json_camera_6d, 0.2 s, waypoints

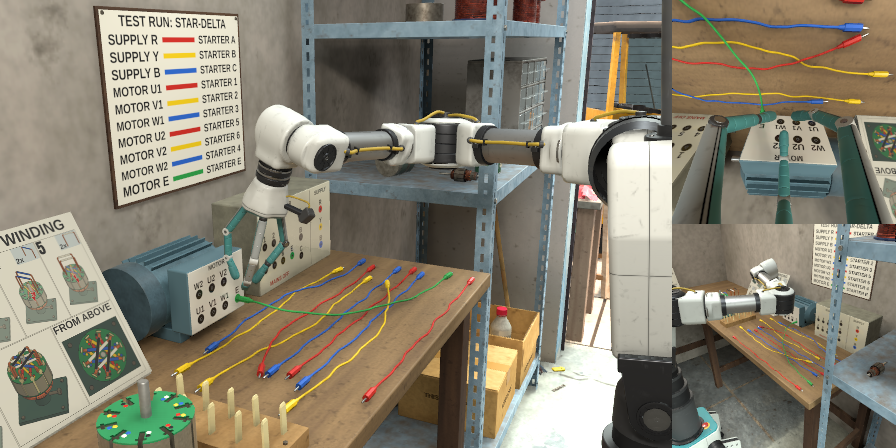R -166 101 1202, -27 87 41, -80 3 -61, 27, tips 0 -20 199, 17 10 199, -18 10 199. Base. Camera 533, -1 -96 -27
{"arm": {"position": [-0.166, 0.101, 1.202], "rotation": [0.541, 0.488, -0.685, -0.796, 0.033, -0.605], "gripper": 0.027, "thumb": [0.000, -0.020, 0.199], "index": [0.017, 0.010, 0.199], "middle": [-0.018, 0.010, 0.199]}, "base": [0.000, 0.000, 0.000]}

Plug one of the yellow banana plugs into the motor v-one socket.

{"arm": {"position": [-0.173, 0.102, 1.185], "rotation": [0.240, 0.457, -0.857, -0.937, -0.123, -0.328], "gripper": 0.028, "thumb": [0.000, -0.019, 0.199], "index": [0.017, 0.010, 0.199], "middle": [-0.019, 0.010, 0.199]}, "base": [0.000, 0.000, 0.000]}
